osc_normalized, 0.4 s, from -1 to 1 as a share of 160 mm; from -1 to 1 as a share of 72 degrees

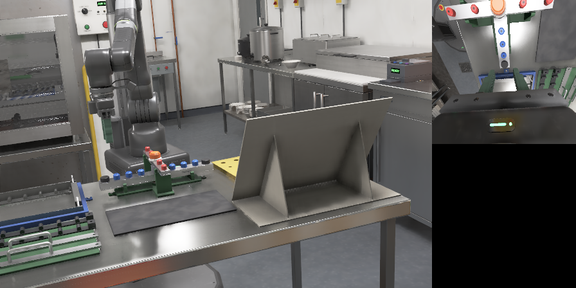R 432 -265 182, 0 -1 -100, 98 -19 0, 40. Base. Camera 1858 -686 524, -85 47 -26, 50 86 -8

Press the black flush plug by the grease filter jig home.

[0.038, 0.224, 0.347, 0.000, 0.000, 0.000, 0.27, 0.000, 0.000, 0.000]
